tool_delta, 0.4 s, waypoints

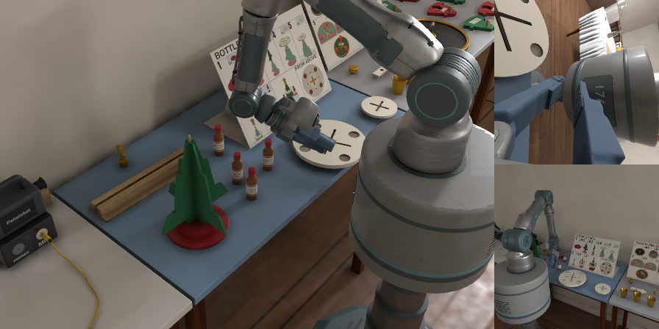R 213 935 1184, 87 47 -16, 29 -73 -62, 21. Base. Camera 1074, 0 65 76, 100 0 0

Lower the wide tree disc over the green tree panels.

R544483533466451510500 B500500500
